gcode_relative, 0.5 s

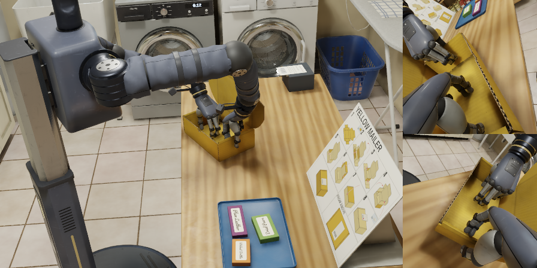R 500 -112 50, -7 -21 -98, 1 98 -21, 22, tips 15 29 124, 24 66 125, 10 66 125, -10 45 57, -22 42 50. L 492 53 17, 0 -1 -100, -8 100 -1, 61, tips 16 -7 124, 24 -83 125, 6 -82 125, -10 -40 65, -21 -39 59. Base. Camera -311 -1394 1084, 40 74 -55, 86 -51 -7

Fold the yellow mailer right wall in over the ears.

T1 G91 G1 X0.6 Y1.5 Z-19.1 A-8.3 B0.2 C-0.4 S19.4
T1 M100 (thumb) 0.5 1.7 -0.4
T1 M100 (index) -0.7 0.4 -1.0
T1 M100 (middle) -1.7 -0.6 -0.5
T1 M100 (ring) 0.0 -1.6 4.3
T1 M100 (little) 0.2 -1.0 4.1
T2 G91 G1 X0.0 Y0.0 Z0.0 A0.0 B0.0 C0.0 S58.0
